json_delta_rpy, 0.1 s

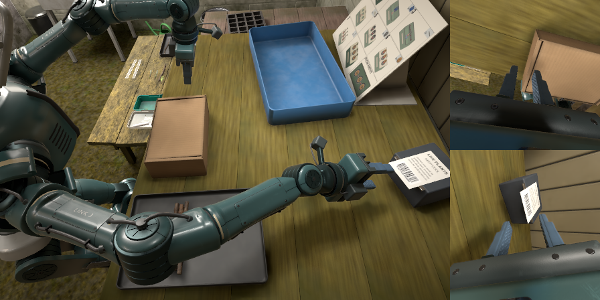R 710 -544 963, 89 -25 -39, 37 -11 92, 48. L 508 -12 1004, -11 7 -99, -51 -86 0, 26. Base. Camera 284 -682 1515, 26 56 -78, 85 -51 -8

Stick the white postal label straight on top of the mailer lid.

{"right": {"position": {"x": 6.8, "y": -1.6, "z": 0.3}, "rotation": {"roll": -0.4, "pitch": -0.2, "yaw": -0.1}}}
